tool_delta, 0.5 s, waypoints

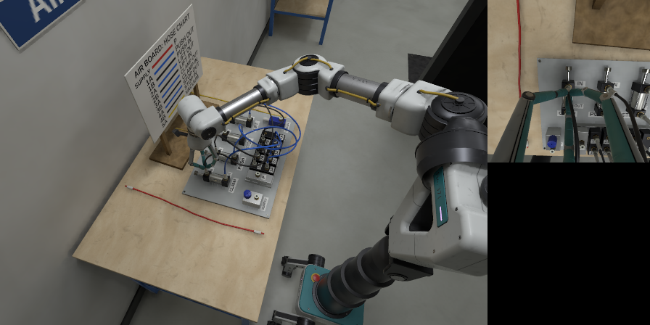R -154 889 588, 0 100 0, 71 0 70, 4, tips 0 -9 200, 7 4 200, -7 5 200. Base. Camera 1841, 0 83 56, 100 1 0

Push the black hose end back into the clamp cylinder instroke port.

R499499507500500500501t500516494i483489492m519488491 B500500500
